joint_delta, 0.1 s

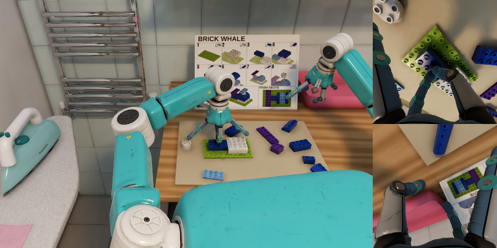R joints 75 49 -23 82 58 -113 23, 603 -322 136, 35 -2 -94, 93 13 34, 46, tips 0 -29 124, 96 0 109, 0 30 123, -93 0 112. L joints 95 27 -61 77 -90 100 65, 503 32 56, 0 -3 -100, 100 -7 0, 0, tips 0 3 123, 96 0 109, 0 -9 124, -94 0 111. Torso joints 299. Base. Camera -261 229 667, 81 -10 -58, -13 -99 -1

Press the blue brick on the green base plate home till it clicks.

Rt500500500i501500499m500500500r496500497 L501498499491499499492500t500500500i501500500m500505500r498500498 B500500500
